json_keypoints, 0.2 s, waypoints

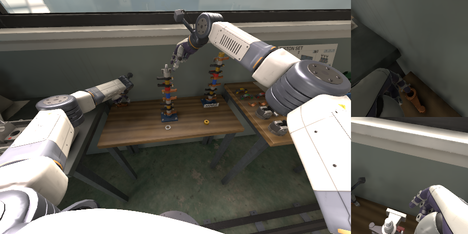R 689 150 344, -17 47 -87, 94 34 0, 45, tips 15 6 125, 15 88 126, 7 43 74, -10 40 66, -21 39 59. L 698 519 53, 25 0 -97, 3 -100 1, 38, tips 15 -11 125, 15 -83 125, 6 -44 74, -10 -40 66, -22 -39 60. Base. Head 12 46. Camera 129 17 577, 68 15 -72, 21 -98 0
{"right": {"points": [709.9, 93.3, 448.3, 659.0, 138.8, 344.4, 720.0, 160.8, 344.4], "thumb": [15.3, 5.7, 124.6], "index": [15.0, 87.5, 125.6], "middle": [6.5, 43.5, 74.3], "ring": [-10.1, 40.3, 66.0], "little": [-21.1, 39.4, 59.3]}, "left": {"points": [667.8, 518.4, 168.9, 699.1, 489.8, 53.1, 697.5, 547.4, 52.7], "thumb": [14.5, -10.8, 124.6], "index": [15.1, -83.0, 125.2], "middle": [6.4, -43.8, 73.8], "ring": [-9.8, -39.9, 65.8], "little": [-21.5, -39.2, 59.6]}, "base": [0.0, 0.0, 0.000], "head": [0.213, 0.803]}

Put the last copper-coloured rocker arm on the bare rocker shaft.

{"right": {"points": [709.6, 93.4, 448.5, 658.4, 138.6, 344.6, 720.2, 161.0, 344.6], "thumb": [15.3, 5.8, 124.6], "index": [15.0, 88.4, 125.5], "middle": [6.5, 43.4, 73.9], "ring": [-10.1, 40.4, 65.1], "little": [-20.8, 39.4, 59.4]}, "left": {"points": [668.0, 522.6, 151.8, 699.3, 494.2, 35.9, 698.0, 551.7, 35.7], "thumb": [14.6, -10.6, 124.6], "index": [15.1, -83.2, 125.2], "middle": [6.4, -44.2, 73.0], "ring": [-9.9, -41.0, 64.6], "little": [-21.3, -39.3, 59.7]}, "base": [0.2, -0.7, 0.000], "head": [0.215, 0.803]}
